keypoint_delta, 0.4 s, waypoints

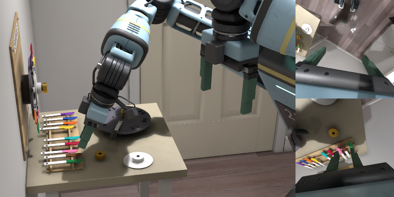R -166 663 1106, -41 91 -1, 1 0 -100, 34. L 152 413 857, 0 100 0, 53 0 -85, 110. Base. Camera 735, 0 44 90, 100 0 0

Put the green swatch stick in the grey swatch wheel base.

R474522485486498479505497481 L500500500 B500500500
